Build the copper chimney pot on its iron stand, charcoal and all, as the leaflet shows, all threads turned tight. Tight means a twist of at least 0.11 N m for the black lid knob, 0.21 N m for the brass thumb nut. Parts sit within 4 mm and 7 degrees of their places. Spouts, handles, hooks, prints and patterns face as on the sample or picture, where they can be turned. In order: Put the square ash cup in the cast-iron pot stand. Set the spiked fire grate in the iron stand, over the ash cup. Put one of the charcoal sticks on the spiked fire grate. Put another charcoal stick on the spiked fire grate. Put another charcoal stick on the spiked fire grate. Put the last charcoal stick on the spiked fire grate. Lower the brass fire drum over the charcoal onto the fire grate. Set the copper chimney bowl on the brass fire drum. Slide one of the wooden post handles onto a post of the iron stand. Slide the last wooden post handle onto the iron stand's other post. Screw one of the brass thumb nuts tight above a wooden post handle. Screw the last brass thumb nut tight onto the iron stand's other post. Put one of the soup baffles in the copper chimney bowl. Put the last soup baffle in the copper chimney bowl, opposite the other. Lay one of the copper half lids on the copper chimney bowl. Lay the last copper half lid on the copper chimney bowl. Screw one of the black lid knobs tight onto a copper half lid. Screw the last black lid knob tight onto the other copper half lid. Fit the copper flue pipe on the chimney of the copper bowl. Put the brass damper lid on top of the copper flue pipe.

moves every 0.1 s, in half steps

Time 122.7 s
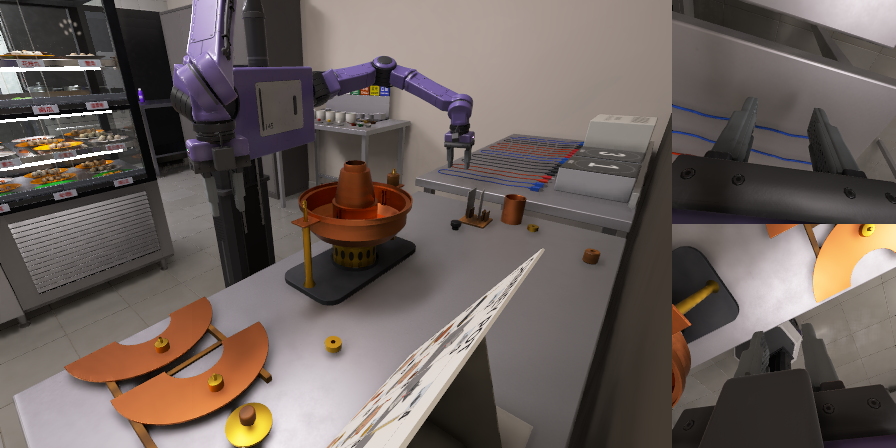C525 R448563398500600500413500451036e440456464 L616592570512599509423504564052e546507611

L574536598510548501500
L568532589508544499500
L554526574506536500500
L538518551504526500500
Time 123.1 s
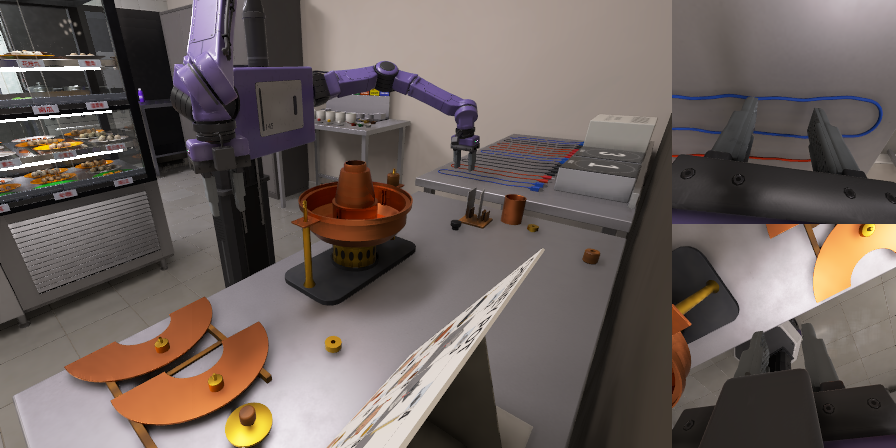C525 R448563398500600500413500451036e440456464 L627598584514599509440501580052e548512610

hold
hold
hold
hold
hold
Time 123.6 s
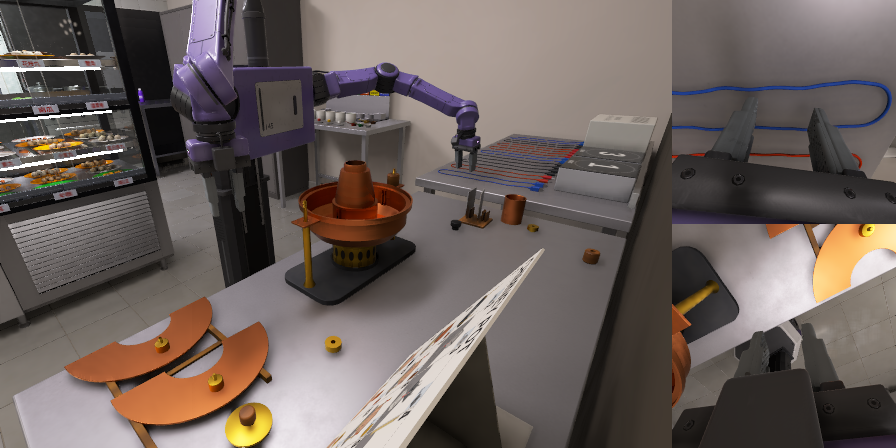C525 R448563398500600500413500451036e440456464 L629598586515598510444500583052e548513609

L500500502 B502500496
B508500487
B517500473
L503500494502500500500 B527499458
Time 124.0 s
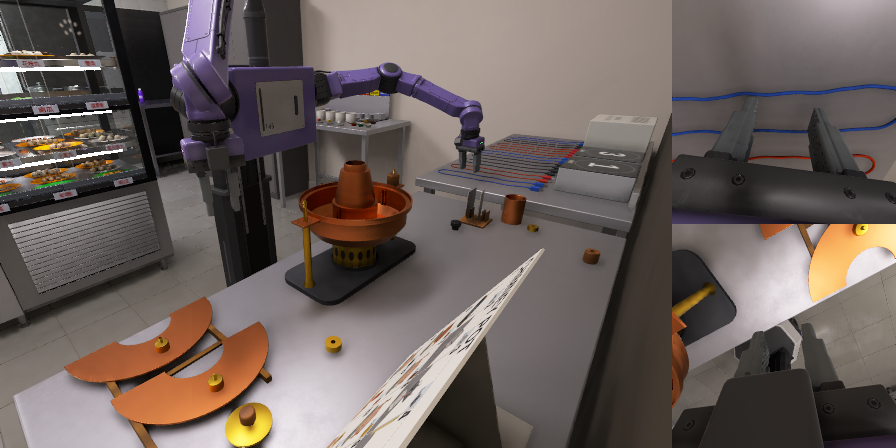C525 R445562397500600500411500453036e439456462 L632598578515598509447501585052e553513604

R503504494 B535498445
R501504494500502500500 L503502490 B541498436
R498502496 L500500494 B546497430
B549497425
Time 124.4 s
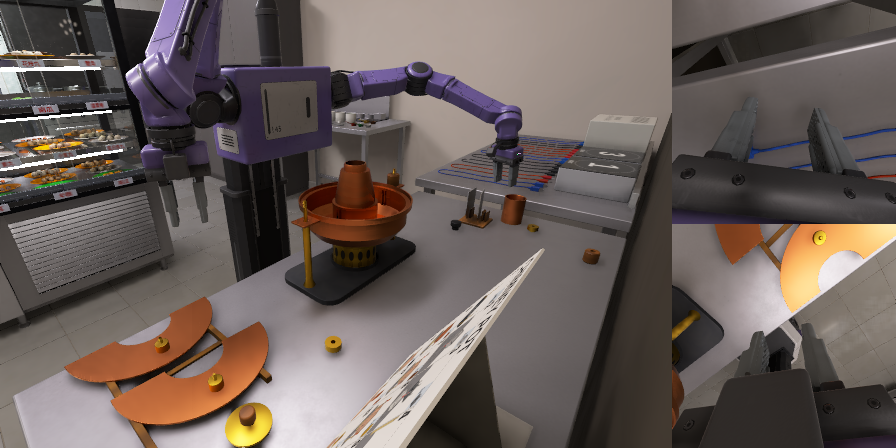C525 R432563386500600500405500470036e438456451 L649598531517598507462500593052e574513571

B550496421
B550496424
B547497427
B543497436
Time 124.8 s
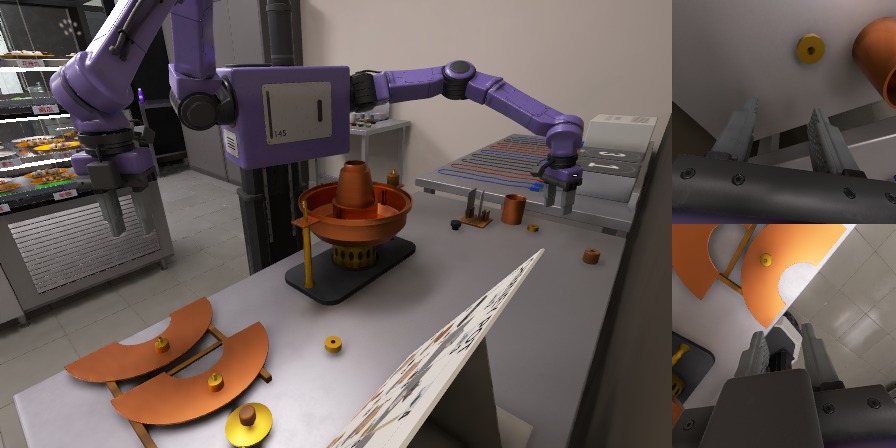C525 R413563376500600500400500492036e433456439 L657598470518598503484500599052e593513525

B536498444
B529498455
L500498506 B520499469
R500498504 B512499483
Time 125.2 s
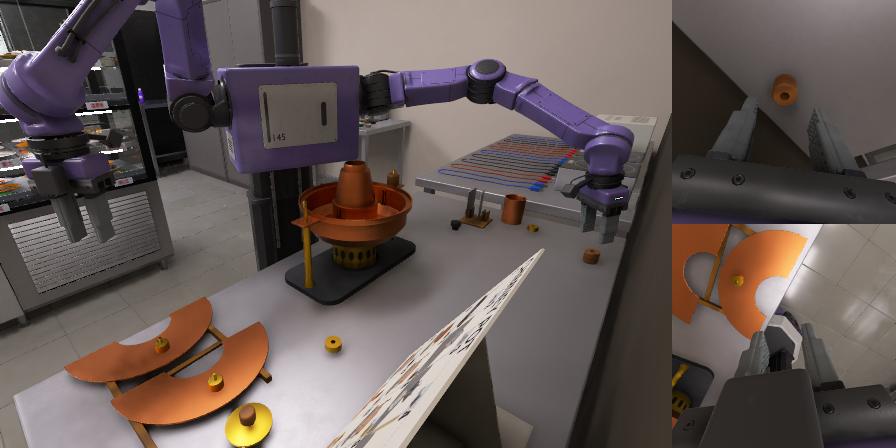C525 R400563372500600500400500506036e429456432 L654598431518598501497499600052e599513495

R502498502500498500500 L503498508
hold
L500498506
hold
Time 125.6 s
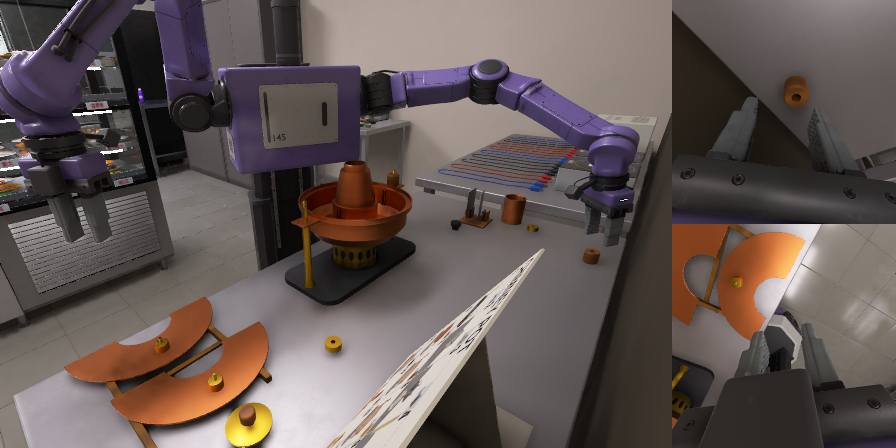C525 R400563372500600500400500506036e429456431 L655598431518598500498500600052e600513494

hold
hold
hold
hold
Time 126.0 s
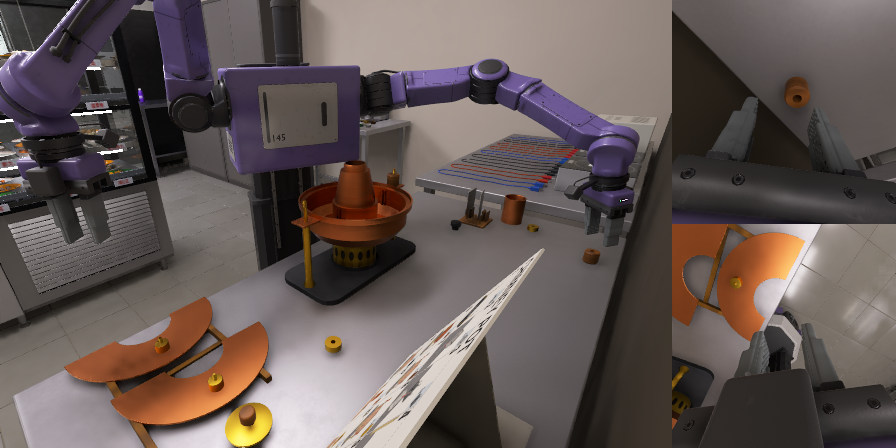C525 R400563372500600500400500506036e429456431 L655598430518598500498500600052e600513494

L503514512500498500500
L506528522
L508544525500496500500
L508552521
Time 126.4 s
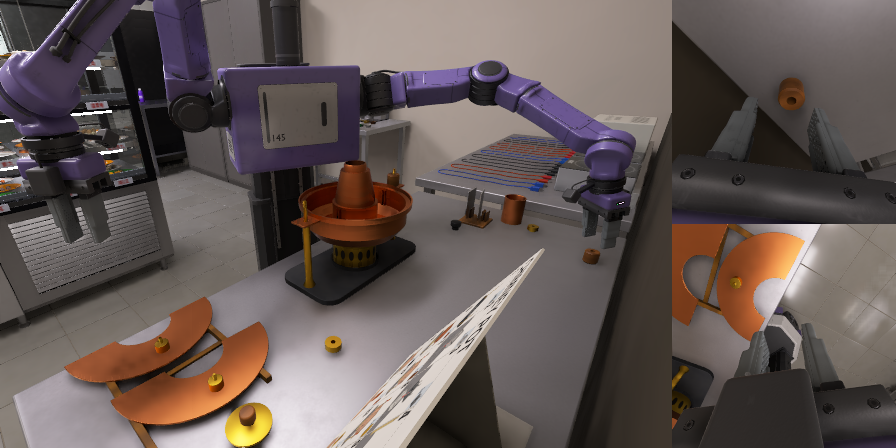C525 R400563372500600500400500506036e429456431 L655602433518598501497500600052e600515495

L505554514
L503552508
L500540502
L498526500
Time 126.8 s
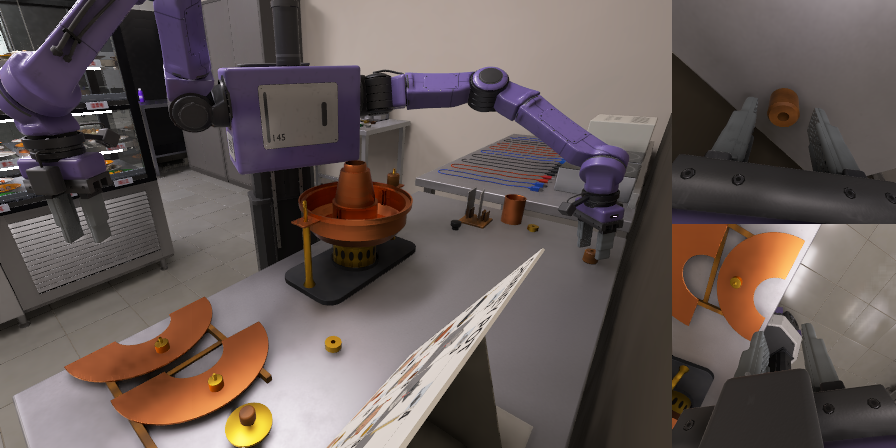C525 R400563372500600500400500506036e429456431 L656610434518598501496500600052e600518493

L500514500
hold
L500502500
hold
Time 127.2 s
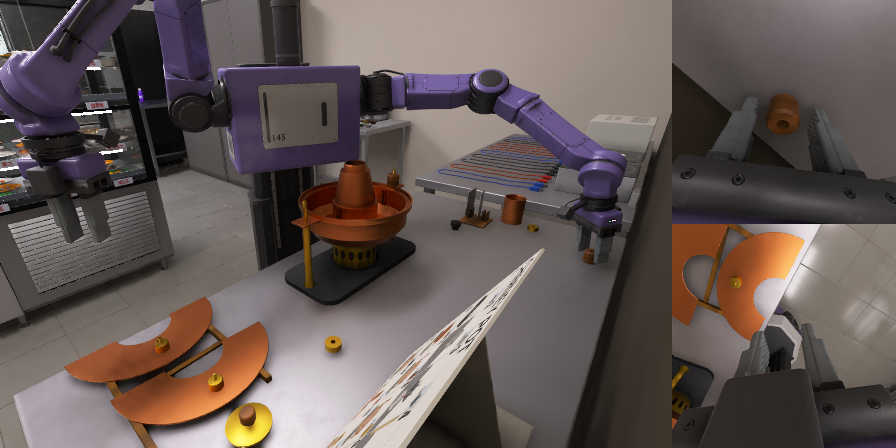C525 R400563372500600500400500506036e429456431 L656612434518598501496500600052e600519493

L500498500500500500460
L500498500500500500460
L500500500500500500460
L500500500500500500490
L498496500500500500490
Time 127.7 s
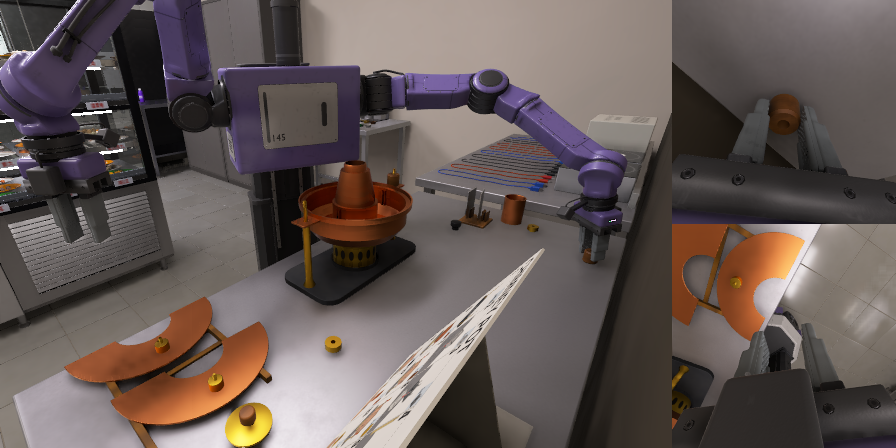C525 R400563372500600500400500506036e429456431 L656612434518598501496500600031e600519492

L490472499500500500490
L478448498
L445430492
L411428487
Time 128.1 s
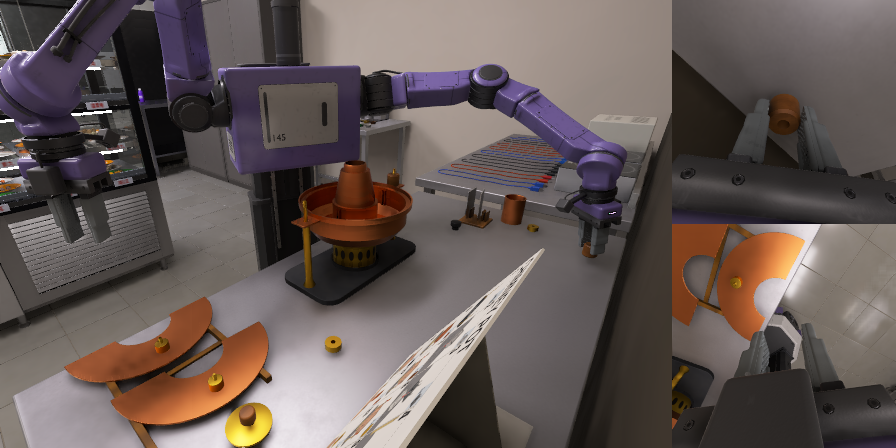C525 R400563372500600500400500506036e429456431 L653606434518598500496500600031e600515496

L382434484
L370440481
L366446479
L364448479
